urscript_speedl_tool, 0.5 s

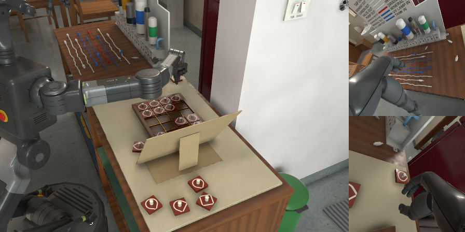R 22 848 1402, 8 100 5, 8 -6 99, 23, tips 15 28 124, 24 65 125, 6 66 125, -10 40 66, -22 39 60. L -538 513 1482, 0 100 0, -52 0 -86, 96, tips 15 12 123, 21 -106 124, 4 -106 125, -13 -107 122, -28 -104 102. Base. Camera 926, 1 61 79, 100 -1 0

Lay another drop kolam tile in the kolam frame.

speedl(in_tool([0.034, 0.173, 0.005, 0.17, -0.46, 0.27]), a=5) # right
rq_move(194) # right
set_thumb([0.000, 0.000, 0.000]) # right
set_index([0.000, 0.000, 0.000]) # right
set_middle([0.000, 0.000, 0.000]) # right
set_ring([0.000, 0.000, 0.000]) # right
set_little([0.000, 0.000, 0.000]) # right
speedl(in_tool([-0.003, -0.001, 0.001, 0.00, 0.00, 0.00]), a=5) # left
rq_move(0) # left
set_thumb([0.000, 0.000, 0.000]) # left
set_index([0.000, 0.000, 0.000]) # left
set_middle([0.000, 0.000, 0.000]) # left
set_ring([0.000, 0.000, 0.000]) # left
set_little([0.000, 0.000, 0.000]) # left
set_base([0.000, 0.000, 0.000])
